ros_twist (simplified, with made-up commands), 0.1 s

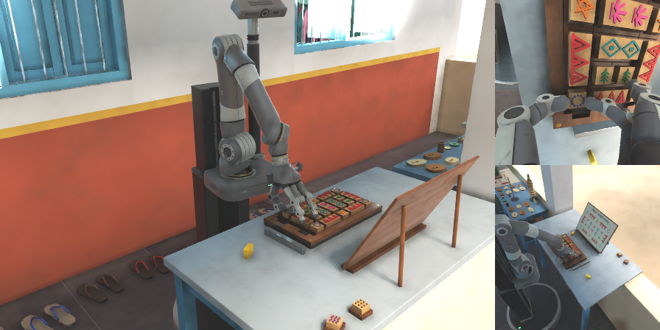R 420 -4 922, 23 4 -97, 96 16 24, 24, tips 0 -25 158, 30 96 176, 0 22 160, -30 95 176. Base. Camera 1573 -843 1652, -80 47 -36, 51 86 -2

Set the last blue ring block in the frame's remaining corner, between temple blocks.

twist: {linear: {x: 0.001, y: 0.000, z: 0.042}, angular: {x: 0.00, y: 0.00, z: 0.00}}
gripper: {position: 0.030}
thumb: {thumb_x: 0.000, thumb_y: -0.016, thumb_z: -0.001}
index: {index_x: 0.000, index_y: 0.000, index_z: 0.000}
middle: {middle_x: 0.000, middle_y: 0.016, middle_z: 0.000}
ring: {ring_x: 0.000, ring_y: 0.000, ring_z: 0.000}
cmd_vel: {linear: {x: 0.000, y: 0.000}, angular: {z: 0.00}}
